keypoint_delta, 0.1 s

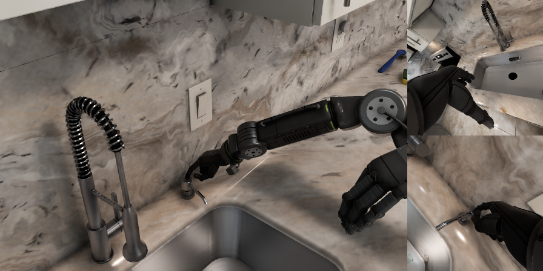R -11 706 885, -12 99 5, -87 -13 48, 0, tips 28 66 80, 25 92 102, 4 34 54, -8 31 49, -18 32 45. L 215 364 387, 0 100 0, 100 0 3, 81, tips 13 10 103, 18 -89 104, 3 -90 105, -11 -90 102, -24 -88 86. Camera 760, -1 53 85, 100 3 0

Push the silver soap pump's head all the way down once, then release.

R500474499510501497510502497t500500501i499477505m500500500r500500500l500500501 L499500501
